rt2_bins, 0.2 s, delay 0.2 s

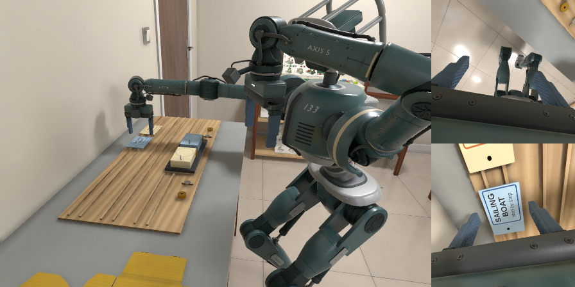R 616 -429 61, 0 1 -100, -91 41 0, 84. L 357 215 309, 0 0 -100, 0 -100 0, 110. Base. Camera 619 758 560, -25 -87 -43, -96 27 2

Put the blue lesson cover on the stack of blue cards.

0 128 129 124 128 128 128 61 128 128 128 128 128 128 0 128 128 128
